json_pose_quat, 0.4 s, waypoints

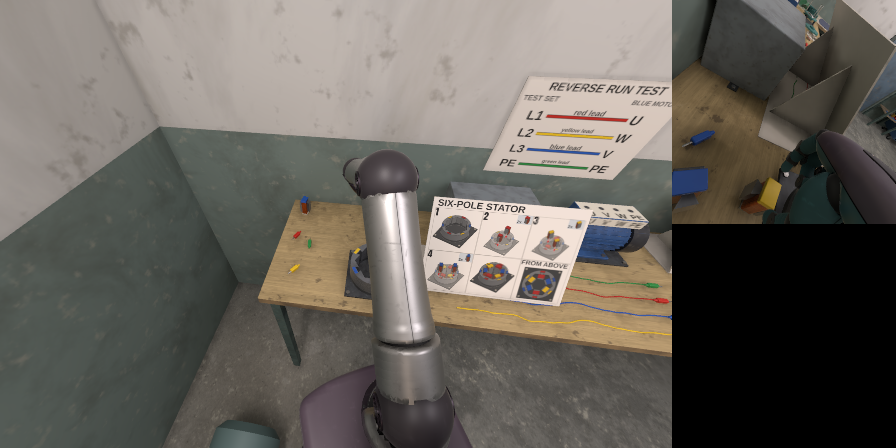R 567 -191 98, 0 0 -100, -59 -81 0, 29, tips 15 16 124, 15 78 126, 6 44 74, -10 40 66, -22 39 60. Camera 21 132 735, 67 -18 -72, -26 -97 0
{"arm": {"position": [0.567, -0.191, 0.098], "rotation": [0.001, 0.951, -0.310, -0.001], "gripper": 0.029, "thumb": [0.015, 0.016, 0.124], "index": [0.015, 0.078, 0.126], "middle": [0.006, 0.044, 0.074], "ring": [-0.010, 0.040, 0.066], "little": [-0.022, 0.039, 0.060]}}

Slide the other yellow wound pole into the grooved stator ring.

{"arm": {"position": [0.567, -0.190, 0.074], "gripper": 0.021, "thumb": [0.015, 0.022, 0.124], "index": [0.015, 0.073, 0.126], "little": [-0.021, 0.039, 0.059]}}
